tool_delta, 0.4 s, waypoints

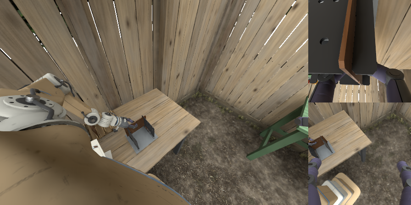R 342 158 102, -9 73 68, 100 8 5, 126, tips 0 -74 146, 0 74 147. L -139 657 412, 57 75 35, -58 7 81, 0, tips 0 6 145, 0 -7 146. Base. Head 36 46. Camera 772, 0 72 69, 100 0 0

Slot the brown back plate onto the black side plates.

R500500500500500500500 L489499487500500500516t500513500i500488500 B500500500
